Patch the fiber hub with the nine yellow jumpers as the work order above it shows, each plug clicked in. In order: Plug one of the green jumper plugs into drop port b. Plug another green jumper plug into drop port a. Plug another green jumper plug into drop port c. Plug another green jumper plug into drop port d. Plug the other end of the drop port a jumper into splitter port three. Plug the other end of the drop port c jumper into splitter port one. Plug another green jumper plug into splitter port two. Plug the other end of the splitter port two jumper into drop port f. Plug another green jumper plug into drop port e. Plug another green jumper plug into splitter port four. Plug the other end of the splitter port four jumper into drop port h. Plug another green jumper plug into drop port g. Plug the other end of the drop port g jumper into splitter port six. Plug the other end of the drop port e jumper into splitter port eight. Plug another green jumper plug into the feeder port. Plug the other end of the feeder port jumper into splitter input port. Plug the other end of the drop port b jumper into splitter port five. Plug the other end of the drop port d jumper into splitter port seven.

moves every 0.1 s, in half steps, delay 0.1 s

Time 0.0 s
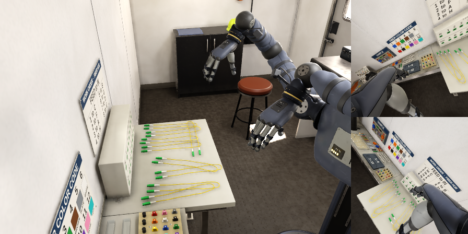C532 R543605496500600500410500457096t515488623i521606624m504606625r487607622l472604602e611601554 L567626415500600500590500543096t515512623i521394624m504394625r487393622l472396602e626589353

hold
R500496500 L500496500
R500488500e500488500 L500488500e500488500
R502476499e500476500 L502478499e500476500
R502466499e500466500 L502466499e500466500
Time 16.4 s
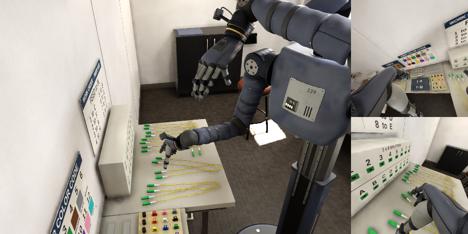C532 R478701481458590490478500597064t515493624i515600625m506544575r490540566l478539560e569675505 L523579414500600500584500554096t515512623i521394624m504394625r487393622l472396602e589542361

R501548502t500509495i500489489e497496517
R500536500498500501500t500511489i501486482e503500505
R500518500t500512484i501489486
R502504499t501510486i502490492
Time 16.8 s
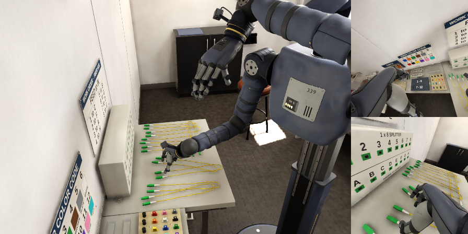C532 R478712481457590490478500598040t515508620i515582615m506544575r490540566l478539560e569674508 L523579415500600500584500554096t515512623i521394624m504394625r487393622l472396602e589542361

Rt501511492i501490499
Rt501510497i501488500
Rt501512499i500495500
Ri501495500
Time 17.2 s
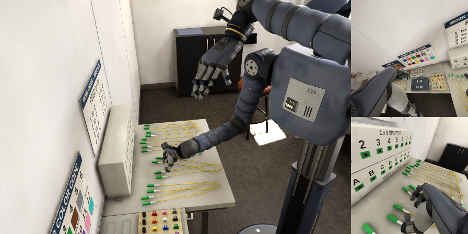C532 R478712481457590490478500597020t517521607i517569608m506544575r490540566l478539560e569675508 L523579414500600500584500554096t515512623i521394624m504394625r487393622l472396602e589542361

hold
Rt500499500i501496499r500500499
Rt500504497i502487494m500500498r500500498l501501498
R495506498500502500500t500501500i500499500m500500499r500500499l501500500
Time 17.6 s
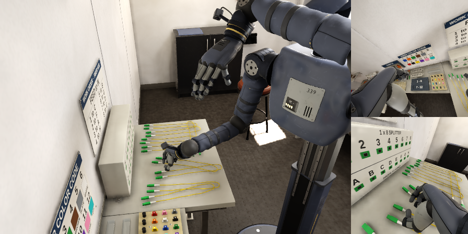C532 R478713481457590490478500597009t517529606i518564608m506544575r490540566l478539560e569675508 L523579414500600500584500554096t515512623i521394624m504394625r487393622l472396602e589542361

R483516497500504500500t500503499i500497499m500500498r500500499l501500499
R476524496500506500500t500500501i499506503m500500501r500500501l500500501
R476528496t500500501
R480528496500504500500
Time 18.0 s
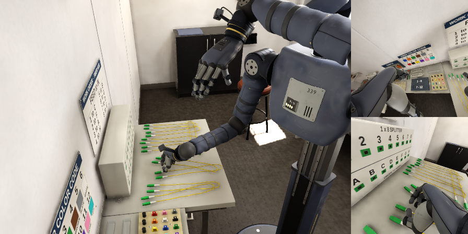C532 R475716480457590491480500598005t517532605i518560607m506544573r490540565l479539559e567675505 L523579414500600500584500554096t515512623i521394624m504394625r487393622l472396602e589542361

R488526499
R496520500
R499510503
R499502507
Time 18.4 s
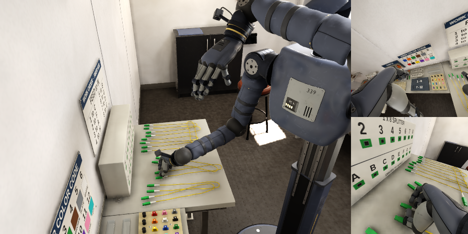C532 R472721480457590492482500598007t517531606i518563608m506544574r490540566l478539559e565675503 L523579414500600500584500554096t515512623i521394624m504394625r487393622l472396602e589542361

R498502514
R497502517
R498500519
R498504514
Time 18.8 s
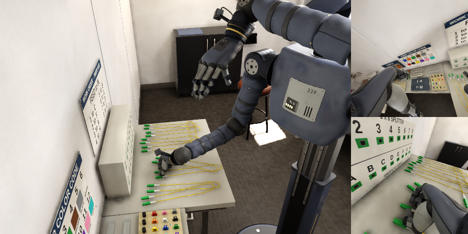C532 R471722482457590492482501598007t518531606i518563608m506544574r490540566l478539559e565675504 L523579414500600500584500554096t515512623i521394624m504394625r487393622l472396602e589542361

R499510503
R500512496
hold
hold
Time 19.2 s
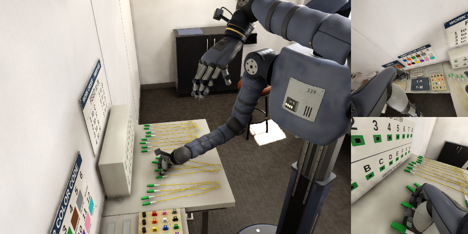C532 R471723484457590492482500598006t517532606i518563608m506544574r490540566l478539559e565674505 L523579415500600500584500554096t515512623i521394624m504394625r487393622l472396602e589542361

R501506497i500499500
hold
Rt500499501
R501502497t500498501
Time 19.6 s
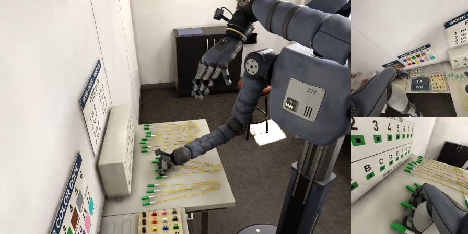C532 R471723484456590492482500598006t518532606i518563607m506544574r490540566l478539559e565674505 L523579414500600500584500554096t515512623i521394624m504394625r487393622l472396602e589542361

R501498497t500502501i500497501
Rt500504500i500495500e495498504
R500498500
Rt500503500i501495500
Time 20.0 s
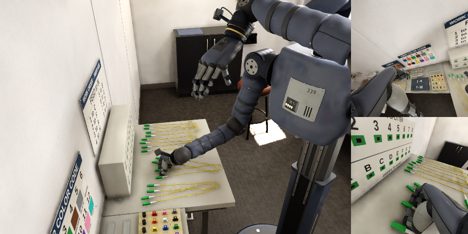C532 R471723483457590492482500598004t518533607i518560608m506544574r490540566l478539559e565674505 L523579414500600500584500554096t515512623i521394624m504394625r487393622l472396602e589542361

R500498500t500502500i501495500
Rt500498499i500499499
Rt500502497i500497497m500500498r500500498l501500499
Rt501505496i501495496m500500497r500500497l501500497
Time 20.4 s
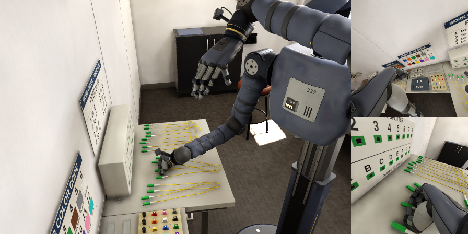C532 R471723484457590492482500598000t518535607i519557609m506544574r490540566l478539559e565674505 L523579414500600500584500554096t515512623i521394624m504394625r487393622l472396602e589542361

Rt501507497m500500497
Rt501507498i501494498m500500497r500500497l501500497
Ri501493497m500500497r500500497l501500498
Rm500500497l500500498
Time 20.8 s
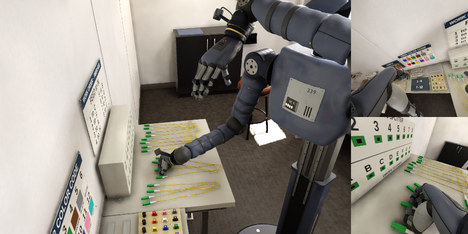C532 R471723483457590492482500598000t518536605i519557607m506544571r490540563l479539557e565674505 L523579414500600500584500554096t515512623i521394624m504394625r487393622l472396602e589542361

Rt501507497m500500497r500500497l500500498
R500498500t501509496i502491495m500500497l500500498
R500482500t502515492i503486491m500500497r500501497l500501498
R500462500t502518489i503483488m500500497
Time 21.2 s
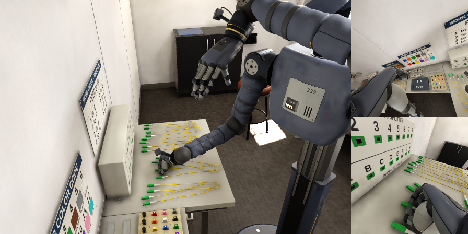C532 R471722483457590492482500598000t518536606i519556608m506544567r490540560l479539554e565674505 L523579414500600500584500554096t515512623i521394624m504394625r487393622l472396602e589542361

R496452502502502499500i503482488l500501498
R490450502502504499500t502518489m500501498r500501498
R470452503503510501500l500501499
R451458503504516500500r500501499l500501499
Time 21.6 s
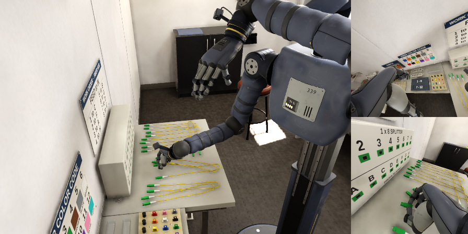C532 R470713484457590493484500599000t517536606i519556608m506544564r490541557l478541552e563674505 L523579414500600500584500554096t515512623i521394624m504394625r487393622l472396602e589542361

R437480503506516499500e434484467
R430504502504514500500t503519489r499502499e431478466
R436516501503510501500
R448516498
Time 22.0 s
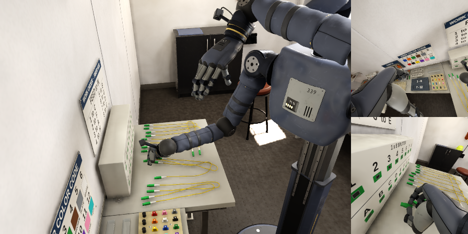C532 R457708485456590501495496600000t517536606i519556608m506545563r490542556l478542551e550671498 L523579414500600500584500554096t515512623i521394624m504394625r487393622l472396602e589542361

R459512497
R467508495
R481506498
R493502499
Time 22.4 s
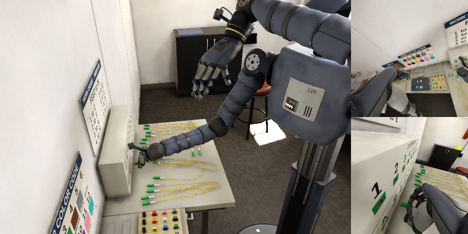C532 R447711484456590502497496600000t517536606i519556609m506545563r490543556l478542551e541667493 L523579414500600500584500554096t515512623i521394624m504394625r487393622l472396602e589542361

hold
hold
hold
R496500500
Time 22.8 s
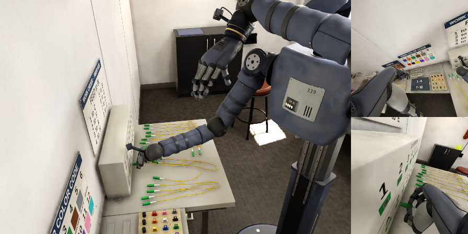C532 R446712484456590502497496600000t517536606i519556609m506545563r490543556l478542551e541666492 L523579414500600500584500554096t515512623i521394624m504394625r487393622l472396602e589542361

R489500501
R488500499
R491502500502502499500
R493500499
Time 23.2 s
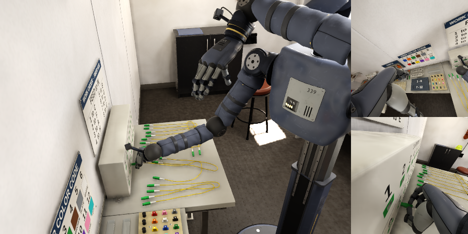C532 R444712484456590502497496600000t517536606i519556609m506545563r490543556l478542551e539666492 L523579414500600500584500554096t515512623i521394624m504394625r487393622l472396602e589542361

R495498498500500500500
R492498497
R490498498
hold
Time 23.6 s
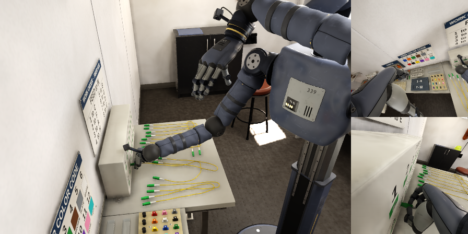C532 R443712484456590503497495600000t517536606i519556609m506545563r490543556l478542551e538665490 L523579414500600500584500554096t515512623i521394624m504394625r487393622l472396602e589542361

Rt505518489i504482486
R495500498
hold
hold
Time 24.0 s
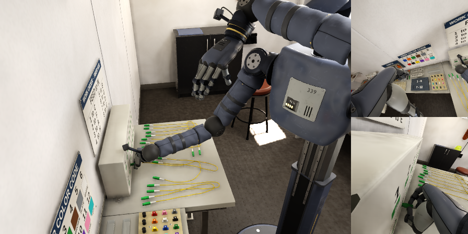C532 R442712484456590503497495600000t516536606i518556609m506545563r490543556l478542551e537664490 L523579414500600500584500554096t515512623i521394624m504394625r487393622l472396602e589542361

R493498499t505517490i504483487
R490498498t505515491i504484488
R488498499t505514492i504485489
R490500498t504510495i503489493
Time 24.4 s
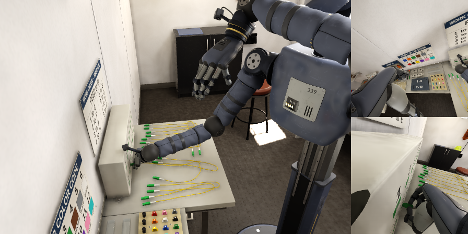C532 R442712484457590503497495600000t517536606i518556609m506545563r490543556l478542551e537664490 L523579414500600500584500554096t515512623i521394624m504394625r487393622l472396602e589542361

R496500500t501504499i501496498
R503500501t499499500i498501500
R503500501t499497500i494503500
R504502500t499496500i497504500
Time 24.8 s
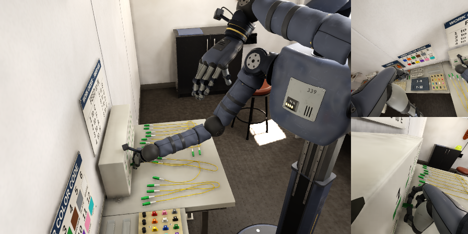C532 R442711484456590503497495600000t517536606i521556609m506545563r490543556l478542551e537664490 L523579415500600500584500554096t515512623i521394624m504394625r487393622l472396602e589542361

R512502501498496501500t500497500
R516506501496492500500i499503500m500500502r500499501l500499501
R519508502493492499500t501500500m500499505r500499502
R517506503494494501500i500501499m500500506r500498506l501498505
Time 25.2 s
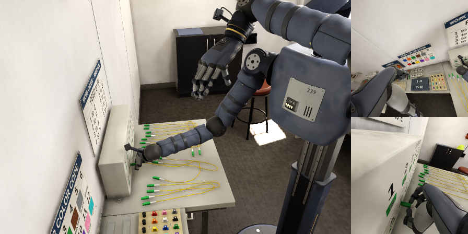C532 R444712484456590500494497600005t516532606i518560609m506545563r490543556l478541551e540666492 L523579414500600500584500554096t515512623i521394624m504394625r487393622l472396602e589542361

R512504501497496499500m500500506r500499504l501499504
R504502500m500500506r501497504
R500500500500500500500m500499504r500499505l501499503
Rt500504500i500496500m500499504l501499504
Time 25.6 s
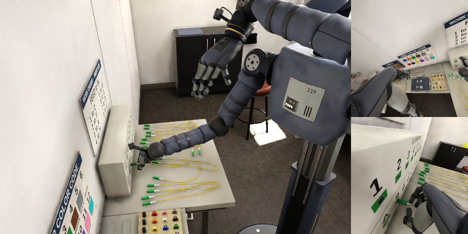C532 R447713484457590496491500600005t517533606i518562608m506544571r490541561l478540555e543668494 L523579415500600500584500554096t515512623i521394624m504394625r487393622l472396602e589542361

Ri500495500m500500502r500501504
hold
Rt500502500i500495500
Ri500495500
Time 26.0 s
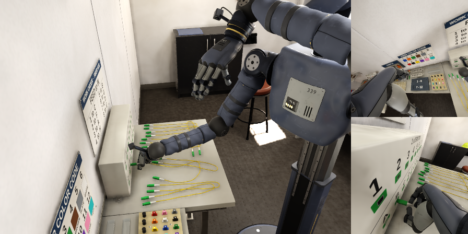C532 R447713484456590496491500600000t517536606i518558608m506543574r490540566l479539559e543668495 L523579414500600500584500554096t515512623i521394624m504394625r487393622l472396602e589542361

Rt500501500i501495499
Rt500498500i500499499
Rt501502498i501496497m500500499r500500498l500501499
Rt502507495i502492494m500500497r500500497l500500498
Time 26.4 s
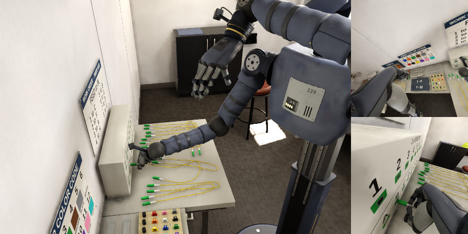C532 R447713484457590496491500600000t517536606i519555608m506543574r490540566l479539559e543668495 L523579414500600500584500554096t515512623i521394624m504394625r487393622l472396602e589542361

Rt501511494i502490493l501500497
Rt501511495i502490494m500500497r500500497l501500497
R497498499m500500497r500500497
R493498499m500500497l500500498
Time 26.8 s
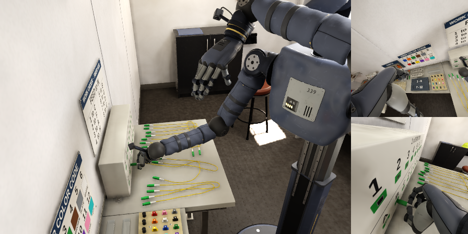C532 R447713484457590496491500600000t518538605i521553606m506544571r490540563l479539556e543668495 L523579414500600500584500554096t515512623i521394624m504394625r487393622l472396602e589542361

R490498498i502490495m500500497r500500497l500500498
R486498498m500500497l500500498
R482498495
R480498494m500500497r500501497l500501498
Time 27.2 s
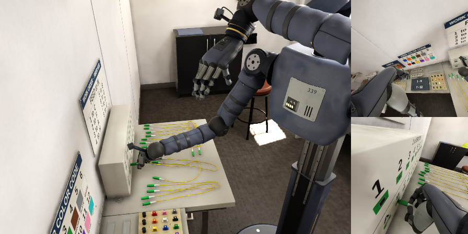C532 R446713484457590496492500600000t516539604i519553607m507544567r491540560l479539554e542667494 L524579415500600500584500554096t515512623i521394624m504394625r487393622l472396602e589542361

R477498493
R475496494
R478496495m500501498r499501499l500501499
hold
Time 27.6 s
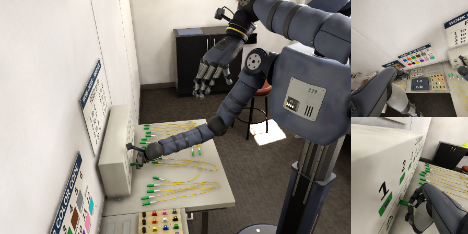C532 R444713484457590497492500600000t516539604i519553607m507544565r491541557l479540552e540666493 L524579415500600500584500554096t515512623i521394624m504394625r487393622l472396602e589542361

hold
R493498499r500501499l500501499
R501498502
R503500501t502504498i501494495m500500502r500500501l500500501
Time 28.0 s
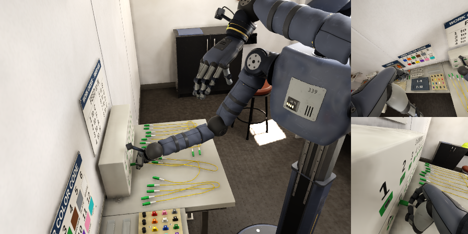C532 R445713484456590496492500600000t516539604i519553608m507545563r490542557l478541551e541666493 L524579415500600500584500554096t515512623i521394624m504394625r487393622l472396602e589542361

R503500501t501497502i500503499m500499507r500499504l501499503
R504496500t501492504i499509500m500499506r500500506l501498507
R507490501t501491504i499510500m500499508r500499505l500498504
R514476502t500493501i499508500e508504516
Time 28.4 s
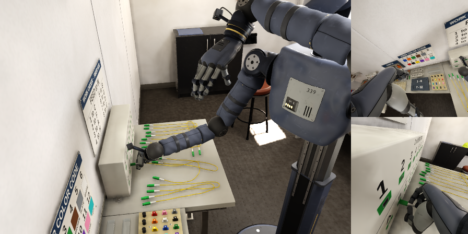C532 R445713484456590496491500600000t517537606i519557607m507544568r490541560l479540554e542667494 L523579414500600500584500554096t515512623i521394624m504394625r487393622l472396602e589542361

R523462502t500497499i499503500m500499504r500500502l500500502
R539462504t500500499m500500502r500500502
R556468507r500500502
R573468515500504500500r500500502l500500502
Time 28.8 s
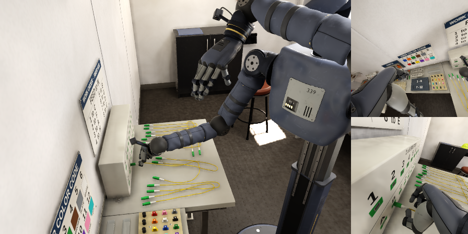C532 R450706484456590496491500600008t518530606i518564607m507543574r490541563l478539558e546669498 L523579414500600500584500554096t515512623i521394624m504394625r487393622l472396602e589542361

R581468526500510500500r500500502
R578478550500520500500r500499501e553514533
R570494571500528500500r500499501l501500501e548508533
R557526571500528500500e546508523
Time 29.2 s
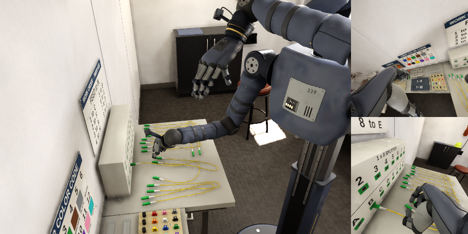C532 R467700491456590499499500600008t518531606i518564607m507543574r490541566l478539559e558673504 L523579414500600500584500554096t515512623i521394624m504394625r487393622l472396602e589542361

R542552558502524499500e541506512
R525558535502516499500e526504503
R512550512
R503528503500502500500
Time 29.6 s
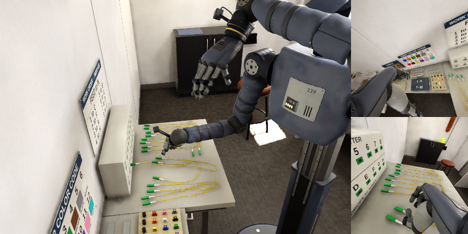C532 R477709504457590507516500599007t518531606i518564607m507543574r490540566l479539560e567674508 L523579415500600500584500554096t515512623i521394624m504394625r487393622l472396602e589542361

hold
R500500500
hold
R498502501
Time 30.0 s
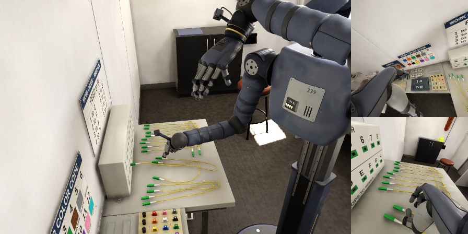C532 R477712504457590508517500598007t518531606i518564607m507543574r490540566l479539560e567674507 L523579414500600500584500554096t515512623i521394624m504394625r487393622l472396602e589542361

R488512503500498500500i500499500
R478522504i500500501
R476526505500498500500t500503499i500498499m500500499r500500499l500500499
R478528504500496500500t500501500i500499500m499500500r500501500
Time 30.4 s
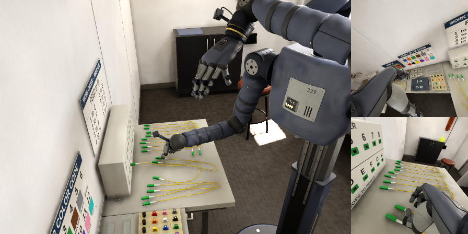C532 R475715505457590507516500599007t518531606i518563608m507543574r490540566l479539560e566674507 L523579414500600500584500554096t515512623i521394624m504394625r487393622l472396602e589542361

R486528502r500501500
R494524501t500499500r500500501
R499514503t500499500
hold
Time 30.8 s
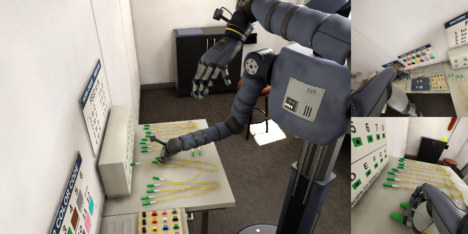C532 R471721505457590507515500599006t518532606i518563608m506543574r490541566l479539559e563674506 L523579414500600500584500554096t515512623i521394624m504394625r487393622l472396602e589542361

R502500510
R503500516
R502500519
R503500516
